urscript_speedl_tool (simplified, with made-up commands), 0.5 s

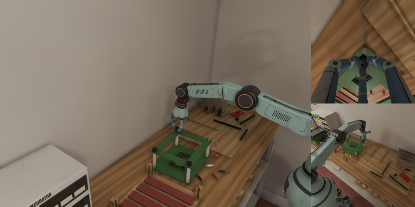R 149 785 1292, -7 100 5, 93 9 -34, 22, tips 0 -20 147, 15 9 146, -18 9 147. Base. Camera 1739, 1 44 90, 100 -2 0

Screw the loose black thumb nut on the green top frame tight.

speedl(in_tool([0.000, 0.000, 0.000, 0.00, 0.00, 0.00]), a=5)
rq_move(196)
set_thumb([0.000, -0.020, 0.005])
set_index([0.025, 0.013, 0.009])
set_middle([-0.026, 0.012, 0.007])
set_base([0.000, 0.000, 0.000])
